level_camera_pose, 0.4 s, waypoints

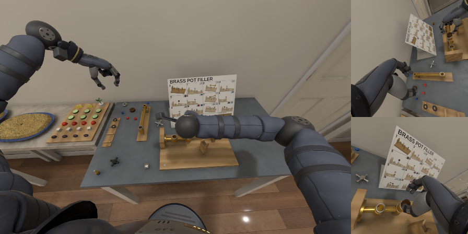R 53 453 359, -2 98 20, 35 -18 92, 39, tips 15 20 124, 24 74 126, 6 74 126, -10 40 66, -22 39 60. L -297 288 464, 0 100 0, -81 0 -58, 39, tips 15 -19 124, 24 -74 125, 6 -74 125, -10 -40 66, -21 -39 60. Base. Camera 610, 0 73 68, 100 0 0
R513613340498598520535482592039t500500500i500500500m500500500r500500500l500500500 L426572366500600500419500442039t500500500i500500500m500500500r500500500l500500500 B500500500

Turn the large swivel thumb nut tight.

R511613341497595532520470593039t500501500i500501500 L426572366500600500419500442040
